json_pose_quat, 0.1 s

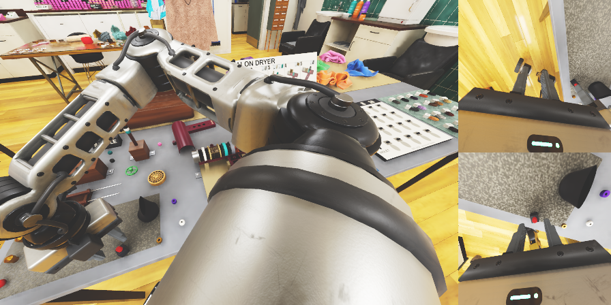R 350 -26 65, 0 0 -100, -25 -97 0, 37. L 367 154 122, 0 0 -100, 25 -97 0, 27. Base. Head -64 47. Camera 75 -71 456, 30 -61 -73, -90 -44 0
{"right": {"position": [0.350, -0.026, 0.065], "rotation": [0.001, 0.992, -0.127, 0.000], "gripper": 0.037}, "left": {"position": [0.367, 0.154, 0.122], "rotation": [0.001, 0.992, 0.125, 0.001], "gripper": 0.027}, "base": [0.000, 0.000, 0.000], "head": [-1.111, 0.820]}

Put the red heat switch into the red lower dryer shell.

{"right": {"position": [0.349, -0.026, 0.038]}, "left": {"rotation": [0.002, 0.992, 0.125, 0.002]}}
